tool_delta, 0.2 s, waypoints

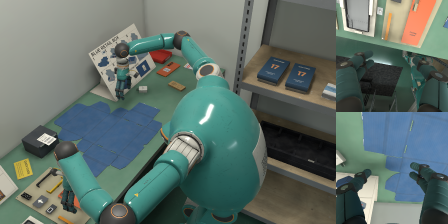R -229 1067 1474, -2 100 -5, -31 -6 -95, 86, tips 0 -56 145, 12 47 146, -12 47 146. L -323 1028 782, 0 100 2, 35 -2 94, 87, tips 0 55 146, 12 -49 147, -12 -49 147. Base. Camera 1201, 0 63 78, 100 1 0

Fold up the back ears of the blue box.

R494498505500500500483t500508500i500487488m500487488 L523534505500500502483t500492500i500512491m500512491 B500500500
